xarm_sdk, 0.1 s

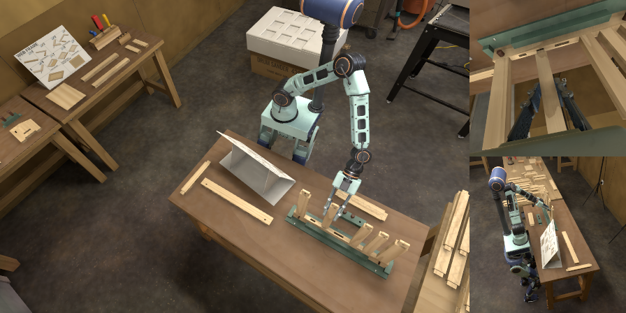R 429 424 204, 71 -2 -70, 4 100 1, 33. Base. Camera 956 412 1353, -42 -37 -83, -53 84 -11
arm.set_servo_cartesian([428.6, 424.4, 203.8, 179.4, 45.2, 177.5])
arm.set_gripper_position(203)
base.move(0.0, 0.0, 0.0)

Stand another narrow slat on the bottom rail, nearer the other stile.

arm.set_servo_cartesian([429.0, 424.3, 203.7, 179.6, 45.1, 177.6])
arm.set_gripper_position(0)
base.move(-0.1, 0.1, 0.0)
